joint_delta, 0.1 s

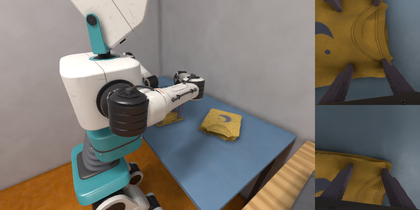R joints 82 -14 -98 48 -86 81 71, 476 111 23, -9 3 -100, -17 -99 -1, 66. L joints 85 40 -106 128 -110 77 82, 339 133 21, 9 -1 -100, -17 -99 -1, 66. Torso joints 332. Base. Camera -34 -520 555, 44 75 -50, 85 -52 -4

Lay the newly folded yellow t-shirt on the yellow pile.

R497498498494499498497500 L494499496496493496499499 B500500500
